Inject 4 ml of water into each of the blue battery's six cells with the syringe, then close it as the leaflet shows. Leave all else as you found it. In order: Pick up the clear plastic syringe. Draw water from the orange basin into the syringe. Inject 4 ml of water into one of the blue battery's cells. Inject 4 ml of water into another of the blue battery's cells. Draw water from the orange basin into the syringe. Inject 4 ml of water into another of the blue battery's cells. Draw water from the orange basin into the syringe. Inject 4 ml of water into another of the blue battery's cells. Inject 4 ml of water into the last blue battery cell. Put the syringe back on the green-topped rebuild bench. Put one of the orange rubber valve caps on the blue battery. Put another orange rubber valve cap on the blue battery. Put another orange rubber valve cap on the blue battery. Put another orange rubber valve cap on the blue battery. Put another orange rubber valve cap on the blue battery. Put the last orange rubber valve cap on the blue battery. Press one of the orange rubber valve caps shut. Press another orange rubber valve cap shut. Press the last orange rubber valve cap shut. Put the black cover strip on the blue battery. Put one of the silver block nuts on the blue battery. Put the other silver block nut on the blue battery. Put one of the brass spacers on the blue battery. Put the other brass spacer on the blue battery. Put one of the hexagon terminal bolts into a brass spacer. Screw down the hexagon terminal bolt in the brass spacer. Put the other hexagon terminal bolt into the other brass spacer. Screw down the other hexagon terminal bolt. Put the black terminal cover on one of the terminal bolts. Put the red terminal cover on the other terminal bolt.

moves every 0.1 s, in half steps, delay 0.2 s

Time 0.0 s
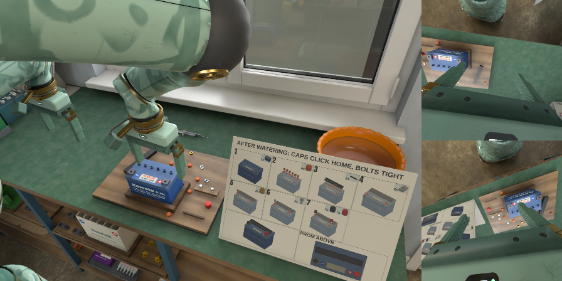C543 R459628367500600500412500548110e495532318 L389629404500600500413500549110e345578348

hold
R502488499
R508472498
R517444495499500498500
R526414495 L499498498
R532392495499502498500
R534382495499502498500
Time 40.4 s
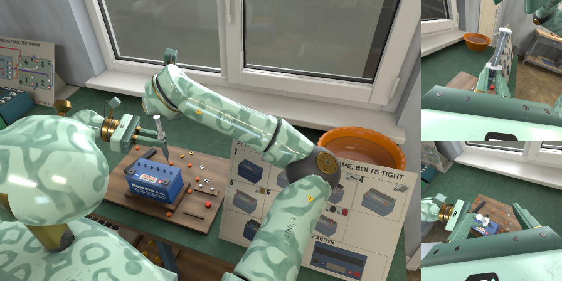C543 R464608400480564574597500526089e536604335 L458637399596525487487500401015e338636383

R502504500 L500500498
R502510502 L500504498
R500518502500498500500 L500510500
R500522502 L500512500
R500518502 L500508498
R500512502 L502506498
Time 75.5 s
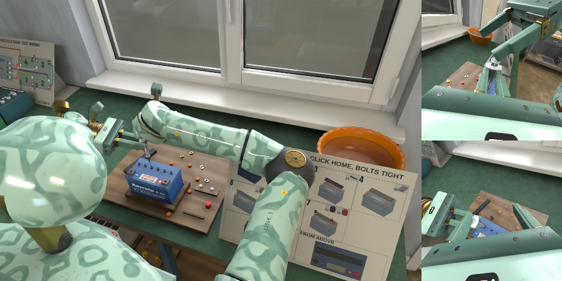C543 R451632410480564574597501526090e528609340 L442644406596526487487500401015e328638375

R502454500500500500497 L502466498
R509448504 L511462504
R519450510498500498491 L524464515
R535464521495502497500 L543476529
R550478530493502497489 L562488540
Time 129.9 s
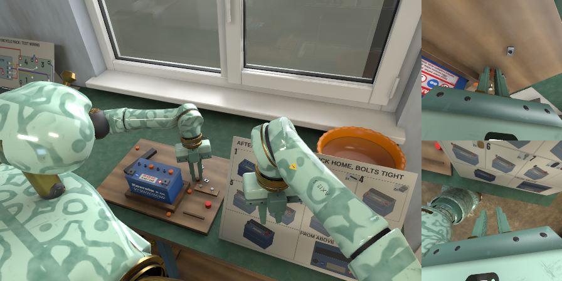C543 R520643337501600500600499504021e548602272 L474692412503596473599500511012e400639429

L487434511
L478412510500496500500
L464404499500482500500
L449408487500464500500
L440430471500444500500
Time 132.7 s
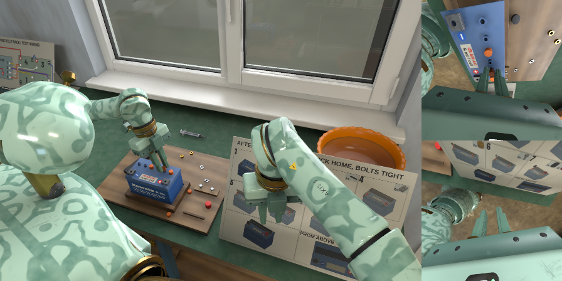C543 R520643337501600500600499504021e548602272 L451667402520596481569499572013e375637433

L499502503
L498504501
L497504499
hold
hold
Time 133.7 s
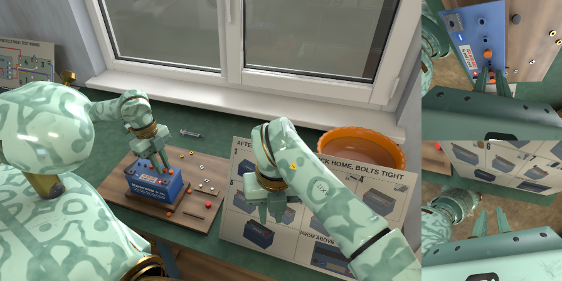C543 R520643337501600500600499504021e548602272 L451668402520596481569500572019e374637433

L499494498
L499488498
L493480508501500502500
L484474521
L469478542502500504500
L452490565506500508500
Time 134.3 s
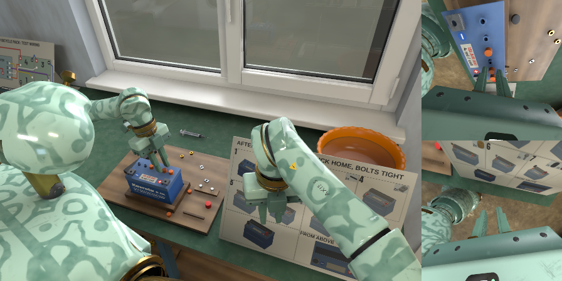C543 R520643337501600500600499504021e548602272 L450665403520596482569500572019e373634433

L441506584510498511500
L434520594510500511500
L432528599510500511500
L434534598512500512500
L435542596512500512500
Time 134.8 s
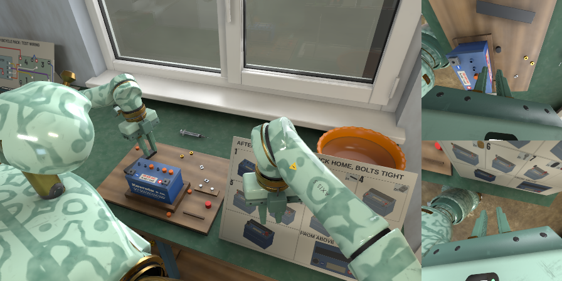C543 R520643337501600500600499504021e548602272 L434667427511599488569501572019e357628432

L435546596512500512500
L441552589512498512500
L449554574510498511500
L463548553508500507500
L480534532
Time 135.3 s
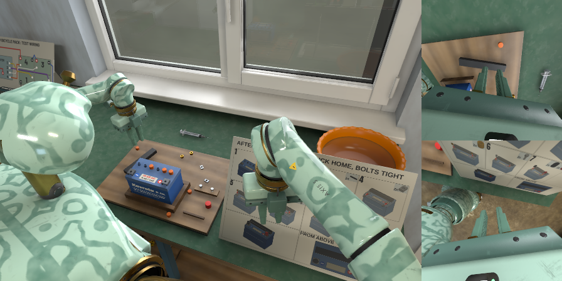C543 R520643337501600500600499504021e548602272 L419679449502600497568501573019e349628429

L489522514
hold
hold
hold
hold
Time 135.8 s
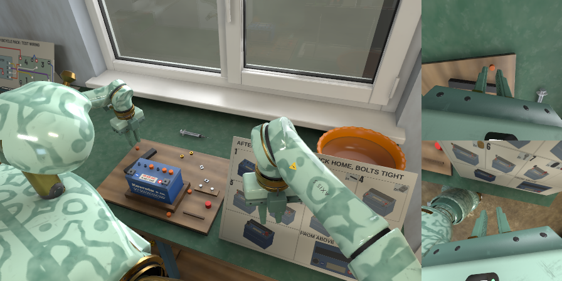C543 R520643337501600500600499504021e548602272 L415685456500600500569500573019e348630429

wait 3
L502514499
L504530498
L502532499499502498500
L500526500
L500514500
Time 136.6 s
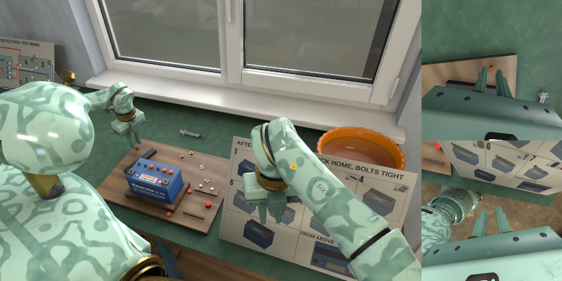C543 R520643337501600500600499504021e548602272 L415690456500600500569500572019e348632429

hold
hold
L499498498500500500493
hold
hold
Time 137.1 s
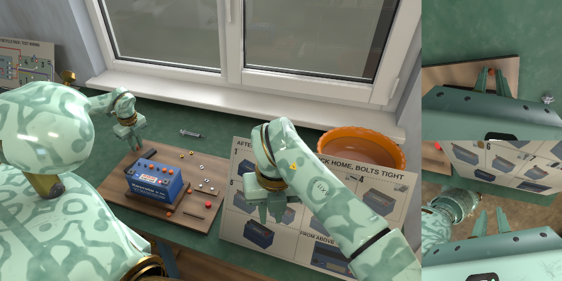C543 R520643337501600500600499504021e548602272 L415692456500600499569500572015e348633429

hold
hold
hold
L498490496503498501500
L500476491
L507454477
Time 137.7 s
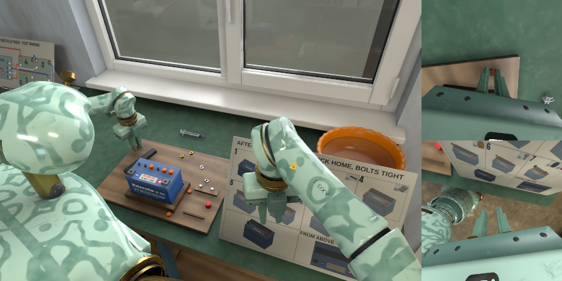C543 R520643337501600500600499504021e548602272 L415692455500600500569500573013e348632428

L512436461
L519428442
L525428423
L529434413
L531442407
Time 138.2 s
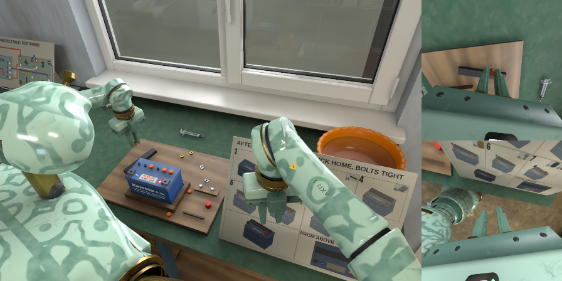C543 R520643337501600500600499504021e548602272 L419675443500600501568499573013e348627429

L533452402
L533464402
L528482411
L524496426
L517504452
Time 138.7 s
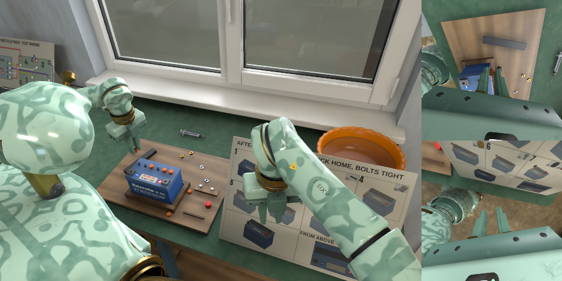C543 R520643337501600500600499504021e548602272 L428664418500600502568499573013e359625433

L509508473
L503508488
hold
hold
L500498500
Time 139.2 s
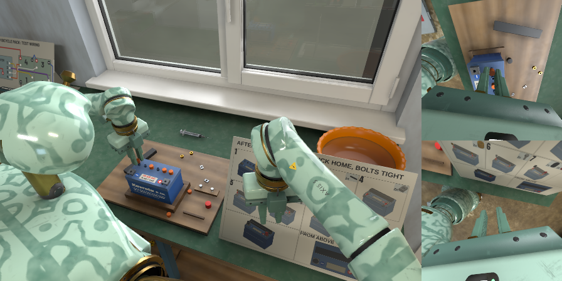C543 R520643337501600500600499504021e548602272 L430666411500600501569500573013e363627434

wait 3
L500502500
L501504502
L501504502
L500504500
hold
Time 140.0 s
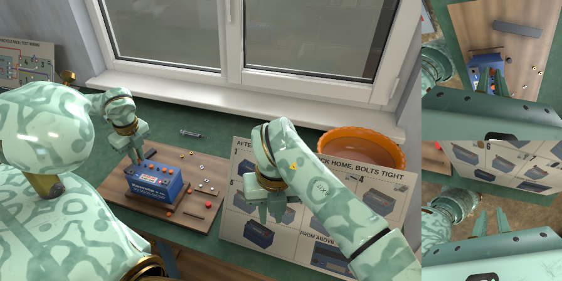C543 R520643337501600500600499504021e548602272 L430667411500600501569500573013e364628434

L496500497
L496500497
L500502496
hold
L502502499
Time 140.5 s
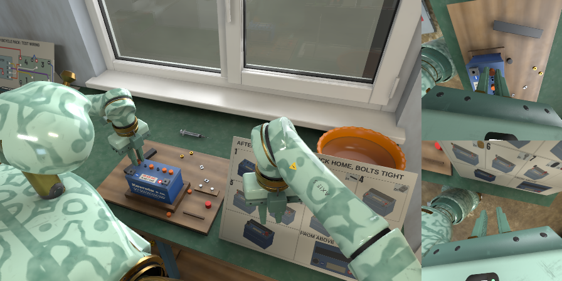C543 R520643337501600500600499504021e548602272 L430667411500600501569499573014e363628434

hold
L499500503
L498504501
hold
L499504498
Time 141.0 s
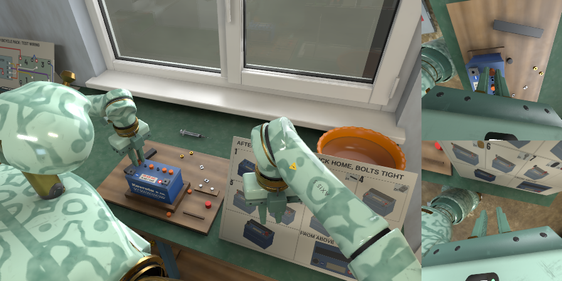C543 R520643337501600500600499504021e548602272 L430668411500600500569500573013e363628433

hold
hold
L500498500
hold
hold
L500498500500500500506
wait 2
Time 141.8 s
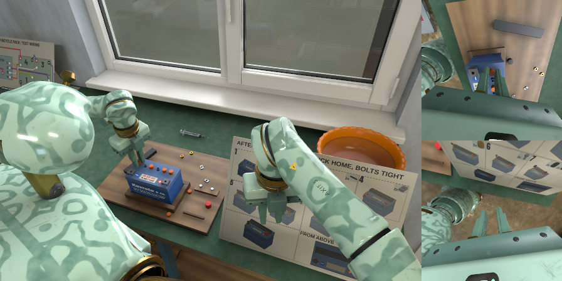C543 R520643337501600500600499504021e548602272 L430668411500600500569500573013e363629433

L499500498
hold
L499492498500502500500
L500482496501506502500
L505472487504524503500
L513466472507544505500
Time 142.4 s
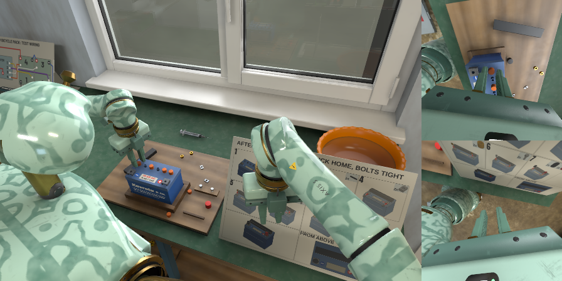C543 R520643337501600500600499504021e548602272 L430666411499600501570500571019e364627434

L528468442510562506500
L542476417512572507500
L551492402514574506500
L555510398514572502500
L555538407512566501500
